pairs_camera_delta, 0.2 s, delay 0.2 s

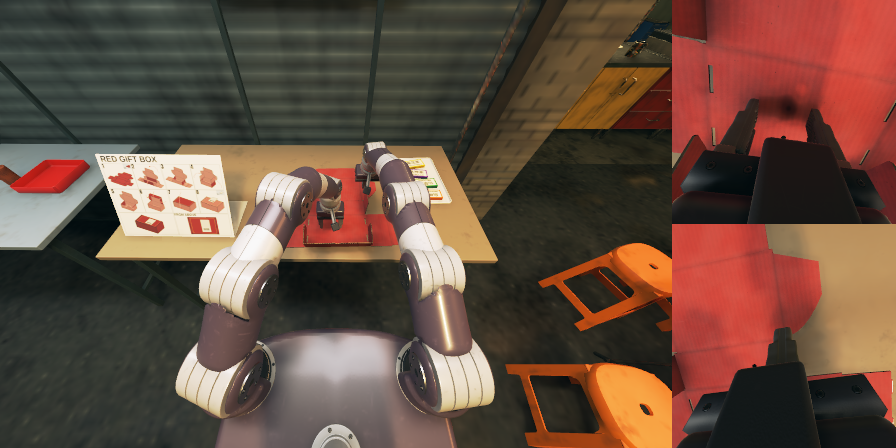R 117 -162 919, -2 27 96, 100 -2 3, 0. L -20 0 873, 0 50 87, 100 -1 1, 62. Base. Head 0 51. Camera 706, 0 -62 -78

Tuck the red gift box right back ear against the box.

R: position x=+0 y=+0 z=+0 | L: position x=+0 y=+7 z=+8 rotation rx=+0.1 ry=+0.1 rz=+0.1 | base forward=+0 left=+0 turn_left=+0.0
